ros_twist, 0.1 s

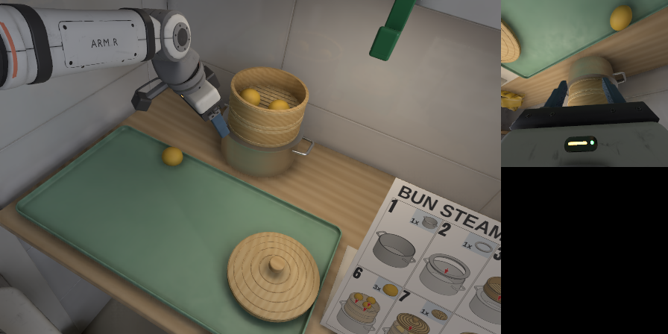R 582 18 985, 43 -14 -89, 28 96 -1, 68. Camera 145 -322 1432, 62 33 -72, 58 -80 13

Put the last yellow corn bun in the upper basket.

twist: {linear: {x: -0.080, y: 0.148, z: -0.167}, angular: {x: 0.04, y: 0.01, z: 0.81}}
gripper: {position: 0.068}
